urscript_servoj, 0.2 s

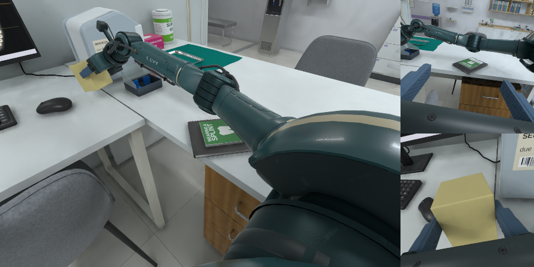R joints 79 31 -55 45 -104 43 -15, 789 -290 909, 83 28 -49, 32 -95 -1, 75. L joints 30 38 -10 132 -70 62 -33, 342 63 999, 5 -100 -7, -99 -4 -11, 110. Torso joints 222. Camera 87 -63 1160, 52 -57 -64, -74 -67 0
servoj([1.3733, 0.5358, -0.9663, 0.7844, -1.8165, 0.7480, -0.2600]) # right
rq_move(82) # right
servoj([0.5206, 0.6590, -0.1735, 2.3033, -1.2188, 1.0747, -0.5676]) # left
rq_move(0) # left
set_torso([0.222])

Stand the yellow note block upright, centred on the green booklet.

servoj([1.2924, 0.7071, -0.9530, 1.0671, -1.8003, 0.7781, -0.1896]) # right
rq_move(104) # right
servoj([0.5193, 0.6596, -0.1725, 2.3047, -1.2189, 1.0744, -0.5673]) # left
